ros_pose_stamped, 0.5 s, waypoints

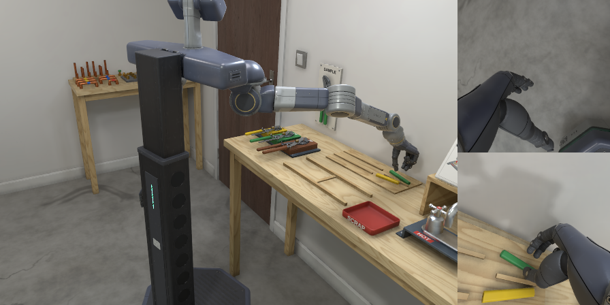R 643 -528 906, 0 0 -100, 90 -44 0, 23, tips 15 28 125, 24 66 126, 6 66 125, -10 40 66, -22 39 59. L 107 468 496, -9 -47 -88, -15 -87 48, 96, tips 15 12 123, 21 -106 124, 4 -106 125, -13 -107 122, -28 -104 102. Base. Camera -832 -1101 1612, 62 66 -41, 73 -68 0
right_pose: {position: {x: 0.6432, y: -0.5282, z: 0.9061}, orientation: {x: -0.849, y: -0.528, z: 0.002, w: 0.001}}
right_gripper: {position: 0.0233}
right_thumb: {thumb_x: 0.0150, thumb_y: 0.0277, thumb_z: 0.1245}
right_index: {index_x: 0.0236, index_y: 0.0660, index_z: 0.1256}
right_middle: {middle_x: 0.0059, middle_y: 0.0659, middle_z: 0.1255}
right_ring: {ring_x: -0.0097, ring_y: 0.0403, ring_z: 0.0663}
right_little: {little_x: -0.0217, little_y: 0.0390, little_z: 0.0594}
left_pose: {position: {x: 0.1075, y: 0.4677, z: 0.4960}, orientation: {x: 0.966, y: -0.082, z: -0.026, w: 0.246}}
left_gripper: {position: 0.0960}
left_thumb: {thumb_x: 0.0151, thumb_y: 0.0120, thumb_z: 0.1231}
left_index: {index_x: 0.0211, index_y: -0.1057, index_z: 0.1242}
left_middle: {middle_x: 0.0040, middle_y: -0.1062, middle_z: 0.1253}
left_ring: {ring_x: -0.0125, ring_y: -0.1069, ring_z: 0.1215}
left_little: {little_x: -0.0281, little_y: -0.1044, little_z: 0.1022}
base: {forward: 0.0000, left: 0.0000, turn_left: 0.000}

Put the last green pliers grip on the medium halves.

right_pose: {position: {x: 0.6474, y: -0.5209, z: 0.8795}, orientation: {x: -0.852, y: -0.524, z: -0.003, w: 0.000}}
right_gripper: {position: 0.0235}
right_thumb: {thumb_x: 0.0151, thumb_y: 0.0275, thumb_z: 0.1245}
right_index: {index_x: 0.0236, index_y: 0.0660, index_z: 0.1253}
right_middle: {middle_x: 0.0060, middle_y: 0.0652, middle_z: 0.1250}
right_ring: {ring_x: -0.0106, ring_y: 0.0403, ring_z: 0.0658}
right_little: {little_x: -0.0215, little_y: 0.0390, little_z: 0.0594}
left_pose: {position: {x: 0.1074, y: 0.4676, z: 0.4961}, orientation: {x: 0.965, y: -0.082, z: -0.026, w: 0.246}}
base: {forward: 0.0001, left: -0.0002, turn_left: 0.000}
